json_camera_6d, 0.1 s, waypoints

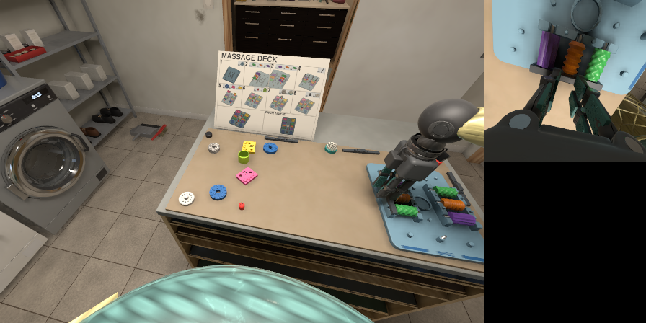R 409 76 570, 1 68 74, -18 73 -66, 27. Camera 539, 0 -69 -73
{"arm": {"position": [0.409, 0.076, 0.570], "rotation": [0.983, 0.127, -0.130, -0.181, 0.726, -0.663], "gripper": 0.027}}

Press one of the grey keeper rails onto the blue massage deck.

{"arm": {"position": [0.409, 0.082, 0.576], "rotation": [0.982, 0.137, -0.134, -0.191, 0.722, -0.665], "gripper": 0.018}}
